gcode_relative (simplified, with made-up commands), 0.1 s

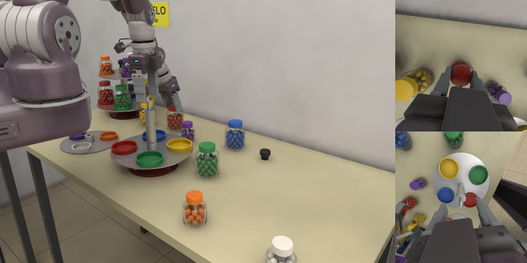R 356 39 229, 1 0 -100, -81 -59 -1, 69. L 568 259 93, 34 5 -94, 15 -99 0, 47. Base. Camera -46 -817 493, 52 77 -38, 83 -56 -2

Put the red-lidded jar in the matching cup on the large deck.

T1 G91 G1 X7.5 Y-2.0 Z10.9 A-0.5 B-0.6 C3.0 S69.1
T2 G91 G1 X-0.1 Y0.4 Z6.4 A0.0 B0.0 C0.0 S37.0
